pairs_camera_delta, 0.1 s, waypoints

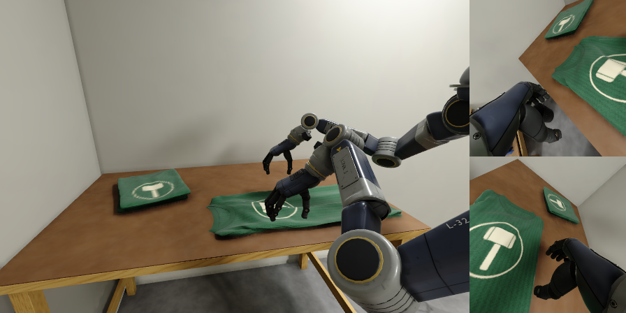R 183 61 936, 1 95 30, -99 -2 10, 70, tips 15 4 125, 21 89 125, 4 90 125, -12 90 122, -28 91 109. L 148 157 618, 1 95 30, 99 2 -12, 70, tips 15 -4 125, 21 -90 125, 4 -90 125, -13 -90 122, -28 -92 108. Base. Camera 1275, -2 -95 -30

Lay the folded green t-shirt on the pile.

R: position x=+14 y=+7 z=+6 rotation rx=-0.2 ry=-4.2 rz=-1.3 grip=+1 thumb thumb_x=+0 thumb_y=-1 thumb_z=+0 index index_x=+0 index_y=+0 index_z=+0 middle middle_x=+0 middle_y=+1 middle_z=+0 ring ring_x=+0 ring_y=+0 ring_z=+0 little little_x=+0 little_y=-1 little_z=+0 | L: position x=+41 y=-5 z=+42 rotation rx=+0.2 ry=-1.2 rz=-0.7 grip=+1 thumb thumb_x=+0 thumb_y=-1 thumb_z=+0 index index_x=+0 index_y=+0 index_z=+0 middle middle_x=+0 middle_y=+0 middle_z=+0 ring ring_x=+0 ring_y=+1 ring_z=+0 little little_x=+0 little_y=+0 little_z=+0 | base forward=+0 left=+0 turn_left=+0.1
